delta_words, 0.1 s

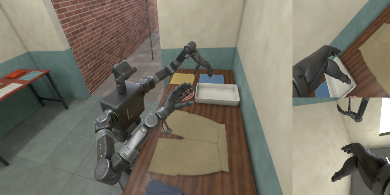R 153 444 599, 84 -50 -19, 23 3 97, 96, tips 15 -12 123, 21 106 124, 4 106 125, -13 107 122, -28 104 102. L 343 610 1069, 0 100 0, -84 0 54, 96, tips 15 12 123, 21 -106 124, 4 -106 125, -13 -107 122, -28 -104 102. Base. Camera 986, -8 58 81, 99 13 0

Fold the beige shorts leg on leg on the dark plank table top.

R right 3 down 90 near 45 tipaway 20 cw 4 tipleft 23t500500500r500500500 L right 0 B500500500
